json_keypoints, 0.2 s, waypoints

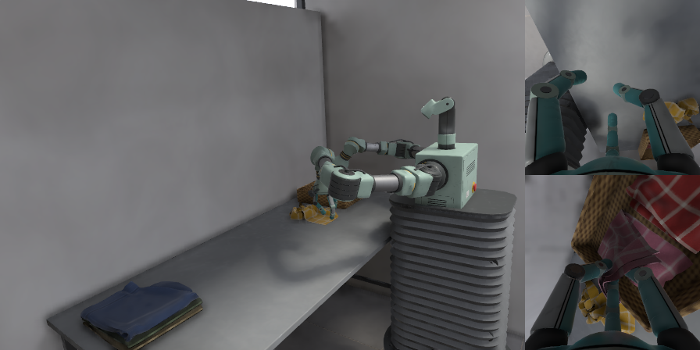R 701 -250 930, 60 0 -80, -80 0 -60, 0, tips 0 -9 146, 3 5 147, -7 5 143. L 403 323 950, 3 -10 -99, 91 42 -1, 63, tips 0 10 147, 43 -25 147, -50 -29 147. Base. Camera -371 1634 1492, 63 -74 -24, -78 -63 -8
{"right": {"points": [628.8, -250.6, 1026.6, 708.6, -250.1, 936.3, 692.5, -250.1, 924.4], "thumb": [0.0, -8.7, 145.6], "index": [2.7, 5.1, 146.5], "middle": [-6.6, 4.9, 143.4]}, "left": {"points": [399.3, 335.2, 1069.5, 440.8, 340.6, 949.7, 365.8, 306.2, 950.6], "thumb": [0.0, 9.8, 147.0], "index": [43.0, -25.0, 147.0], "middle": [-50.5, -29.0, 146.5]}, "base": [0.0, 0.0, 0.000]}

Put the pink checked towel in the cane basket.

{"right": {"points": [613.4, -250.5, 1009.7, 706.9, -250.2, 928.1, 653.9, -250.3, 892.3], "thumb": [0.0, 22.5, 122.0], "index": [-33.4, -18.7, 105.3], "middle": [25.4, -14.5, 111.5]}, "left": {"points": [399.2, 335.2, 1069.5, 440.6, 340.5, 949.8, 365.9, 306.2, 950.6], "index": [43.2, -25.0, 146.9], "middle": [-50.5, -29.4, 146.4]}, "base": [0.0, -0.1, 0.000]}
